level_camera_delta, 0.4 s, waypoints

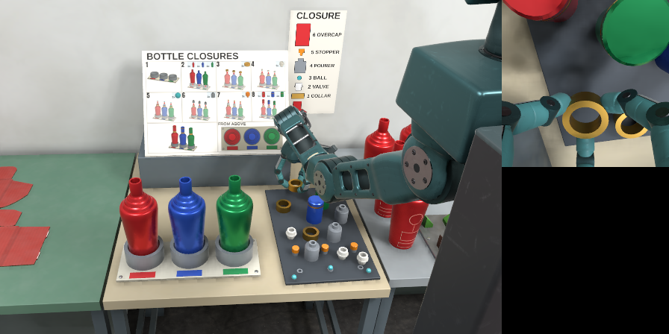R 148 782 1135, 0 100 0, -56 0 -83, 34, tips 0 -24 152, 21 12 152, -23 13 151. Base. Camera 839, 1 54 84, 100 -2 0

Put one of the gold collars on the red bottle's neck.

R409422422500490500485t500536478i458475464m542475466 B500500500
